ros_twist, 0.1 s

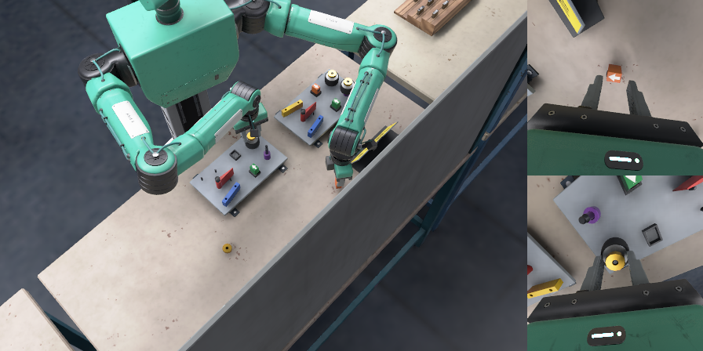R 321 94 949, 2 0 -100, -8 -100 0, 37. L 582 263 925, 0 0 -100, 93 -36 0, 38. Camera 1210 -255 2420, -44 19 -88, 48 87 -6

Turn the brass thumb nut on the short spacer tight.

right_twist: {linear: {x: 0.000, y: 0.000, z: 0.000}, angular: {x: -0.05, y: 0.03, z: 2.23}}
right_gripper: {position: 0.037}
left_twist: {linear: {x: 0.000, y: 0.000, z: 0.000}, angular: {x: 0.00, y: 0.00, z: 0.00}}
left_gripper: {position: 0.038}
